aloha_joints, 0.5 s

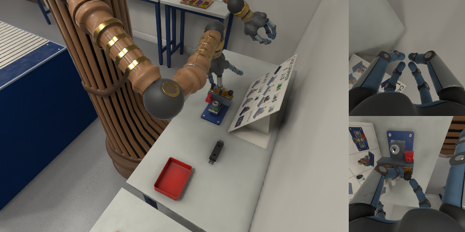R joints 28 69 -103 121 58 -85 -38, 502 45 165, 11 10 -99, -68 74 0, 29, tips 0 -25 178, 145 0 159, 0 24 179, -144 0 160. L joints 84 75 -115 127 9 -67 -27, 674 459 238, 75 27 -60, -10 95 29, 19, tips 0 19 179, 20 0 179, 0 -19 179, -19 0 179. Torso joints 504. Base. Camera 654 -721 845, -27 57 -78, 90 43 0
[1.461, 1.305, -2.000, 2.215, 0.158, -1.175, -0.471, 0.10, 0.000, 0.019, 0.179, 0.020, 0.000, 0.179, 0.000, -0.019, 0.179, -0.019, 0.000, 0.179, 0.495, 1.198, -1.796, 2.107, 1.016, -1.481, -0.656, 0.15, 0.000, -0.025, 0.178, 0.145, 0.000, 0.159, 0.000, 0.024, 0.179, -0.144, 0.000, 0.160, 0.504, 0.000, 0.000, 0.000]

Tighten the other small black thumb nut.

[1.461, 1.305, -2.000, 2.215, 0.158, -1.175, -0.471, 0.10, 0.000, 0.020, 0.179, 0.020, 0.001, 0.179, 0.000, -0.020, 0.179, -0.019, 0.000, 0.179, 0.497, 1.193, -1.803, 2.109, 1.002, -1.479, -0.647, 0.13, 0.000, -0.021, 0.178, 0.146, 0.000, 0.158, 0.000, 0.020, 0.179, -0.146, 0.000, 0.158, 0.504, 0.000, 0.000, 0.000]
